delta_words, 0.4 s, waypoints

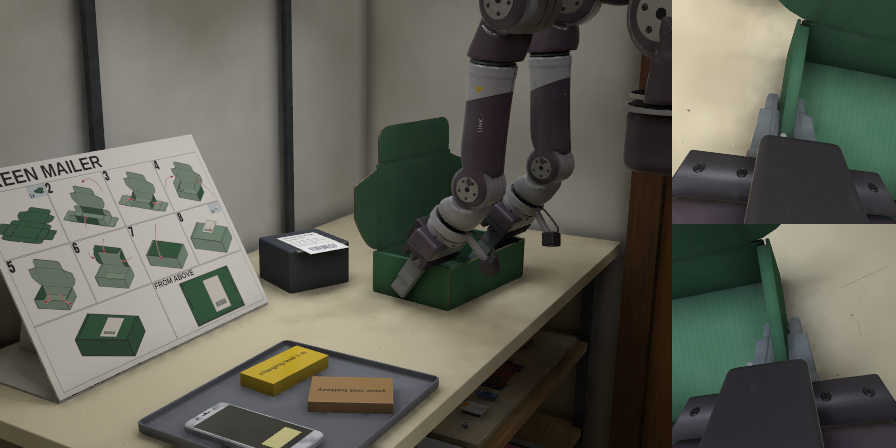R 266 432 1474, -43 83 37, 65 0 76, 13. L 113 431 1301, -44 82 37, 65 1 76, 14. Base. Camera 455, 0 24 97, 100 0 0

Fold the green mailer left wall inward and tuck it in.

R right 2 down 6 away 1 tipaway 1 tipleft 1 close 9 L down 12 near 1 tipaway 0 close 3 B500500500
